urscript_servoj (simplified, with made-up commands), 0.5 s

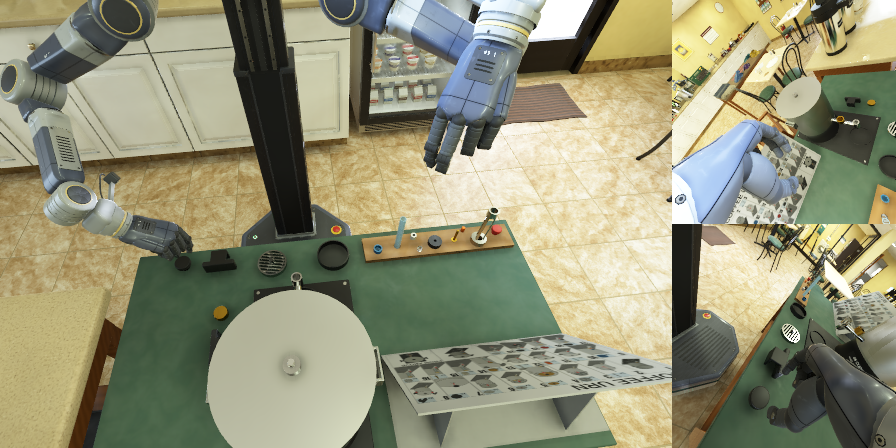R joints 84 59 -113 92 95 -63 -85, 346 -245 90, 0 0 -100, 2 100 0, 34, tips 15 14 124, 15 80 125, 6 44 74, -10 40 66, -21 39 59. L joints 60 78 -42 95 83 -101 -7, 476 294 471, 0 0 -100, -83 56 0, 36, tips 15 -21 124, 24 -72 126, 6 -72 125, -10 -40 66, -21 -39 60. Torso joints 650. Base. Camera 830 113 807, -59 4 -81, 10 100 -2
right: servoj([1.4603, 1.0298, -1.9650, 1.5994, 1.6667, -1.0935, -1.4774])
right: rq_move(166)
right: set_thumb([0.015, 0.014, 0.124])
right: set_index([0.015, 0.080, 0.125])
right: set_middle([0.006, 0.044, 0.074])
right: set_ring([-0.010, 0.040, 0.066])
right: set_little([-0.021, 0.039, 0.059])
left: servoj([1.0412, 1.3602, -0.7283, 1.6498, 1.4567, -1.7685, -0.1236])
left: rq_move(160)
left: set_thumb([0.015, -0.021, 0.124])
left: set_index([0.024, -0.072, 0.126])
left: set_middle([0.006, -0.072, 0.125])
left: set_ring([-0.010, -0.040, 0.066])
left: set_little([-0.021, -0.039, 0.060])
set_torso([0.650])
set_base([0.000, 0.000, 0.0000])

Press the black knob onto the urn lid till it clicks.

right: servoj([1.4601, 0.9798, -2.0040, 1.5089, 1.6634, -1.0783, -1.5846])
right: rq_move(165)
right: set_thumb([0.015, 0.013, 0.124])
right: set_index([0.015, 0.080, 0.126])
right: set_middle([0.006, 0.044, 0.073])
right: set_little([-0.020, 0.039, 0.059])
set_base([0.000, 0.000, 0.0002])
